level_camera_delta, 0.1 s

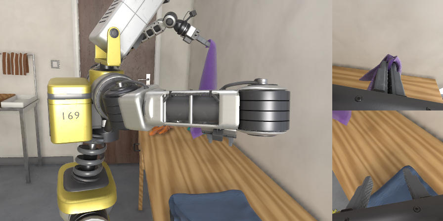R 208 307 831, 24 74 63, 94 0 -35, 60. L 196 -28 1212, 88 47 8, 9 0 -100, 4. Base. Camera 1363, 1 24 97, 100 -5 0

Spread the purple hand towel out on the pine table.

R500500500 L500500500500500500498 B500500513
